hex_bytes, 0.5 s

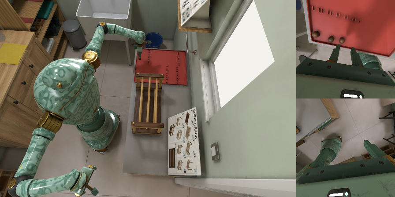R -278 987 -11, 0 100 0, -35 0 -94, 110. L -34 1201 1014, 0 100 -1, -5 -1 -100, 34. Base. Camera 1297, 3 90 43, 100 -3 0

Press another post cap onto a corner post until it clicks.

8008008008008008000007D375F90A800800800B12800800800
